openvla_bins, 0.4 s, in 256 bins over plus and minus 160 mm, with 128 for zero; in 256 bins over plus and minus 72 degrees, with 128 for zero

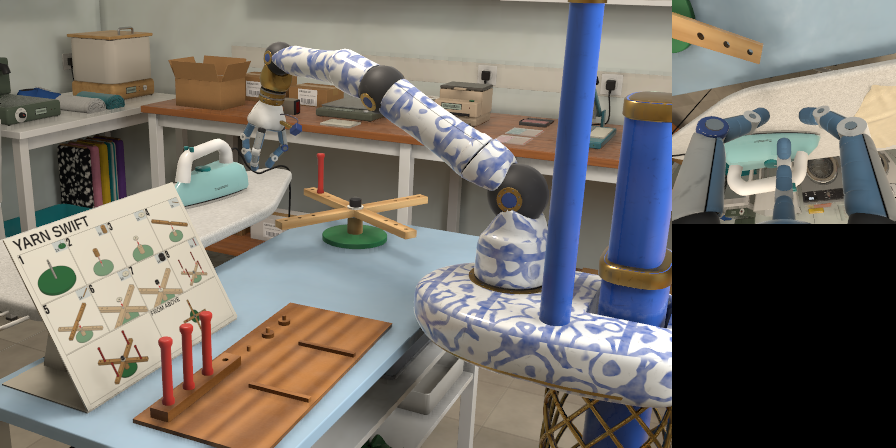R -184 -149 1954, -23 89 39, -91 -5 -42, 38, tips 0 -27 146, 24 14 147, -23 13 146. Base. Camera 1465, 2 -95 -30

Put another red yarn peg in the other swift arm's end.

125 140 59 129 114 124 68 128 128 128 128 128 128 128 128 128 128 128 128
